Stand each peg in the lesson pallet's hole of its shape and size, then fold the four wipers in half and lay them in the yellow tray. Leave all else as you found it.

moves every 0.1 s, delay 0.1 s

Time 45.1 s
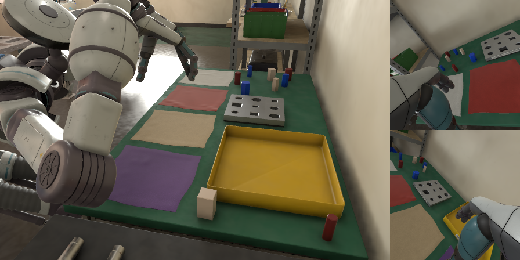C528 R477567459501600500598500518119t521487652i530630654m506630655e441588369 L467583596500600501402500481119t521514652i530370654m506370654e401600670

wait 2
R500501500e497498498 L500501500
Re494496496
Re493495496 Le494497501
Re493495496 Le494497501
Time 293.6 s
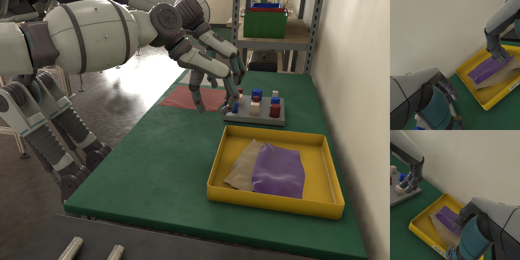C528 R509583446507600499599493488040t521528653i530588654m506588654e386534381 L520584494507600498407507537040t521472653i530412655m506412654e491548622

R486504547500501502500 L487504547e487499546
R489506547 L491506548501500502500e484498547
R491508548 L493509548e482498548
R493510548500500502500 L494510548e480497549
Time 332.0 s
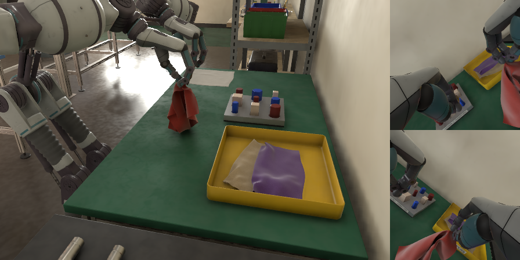C528 R486574466520598495597480490000t521566649i531581654m506566650e380525378 L496575514520598495409520536000t517437648i530445651m506433656e487548637

hold
hold
hold
hold
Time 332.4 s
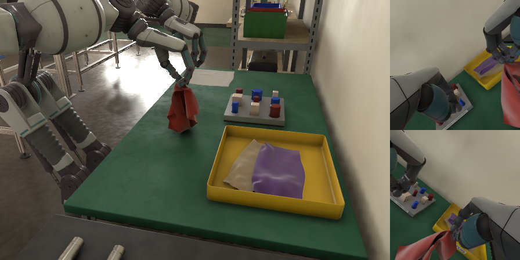C528 R486574466520598495597480490000t521566649i531581654m506566650e380525378 L496575514520598495409520536000t517437648i530445651m506433656e487548637

hold
hold
hold
hold
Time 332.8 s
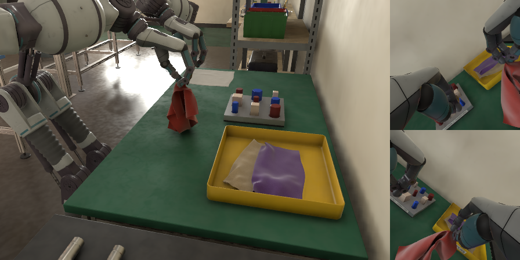C528 R486574466520598495597480490000t521566649i531581654m506566650e380525378 L497575514520598495409520536000t517437648i530445651m506433656e487548637

hold
hold
hold
hold
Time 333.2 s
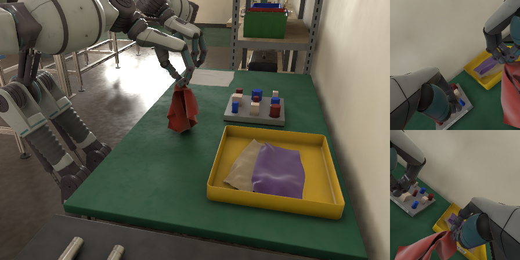C528 R486574466520598495597480490000t521566649i531581654m506566650e380525378 L496575514520598495409520536000t517437648i530445651m506433656e487548637

hold
hold
hold
hold
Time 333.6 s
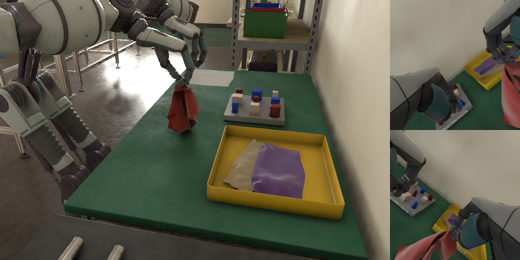C528 R486574466520598495597480490000t521566649i531581654m506566650e380525378 L496575514520598495409520536000t517437648i530445651m506433656e487548637

hold
hold
hold
hold
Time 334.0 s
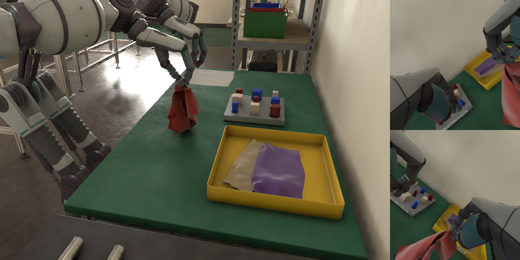C528 R486574466520598495597480490000t521566649i531581654m506566650e380525378 L497575514520598495409520536000t517437648i530445651m506433656e487548637

hold
hold
hold
hold
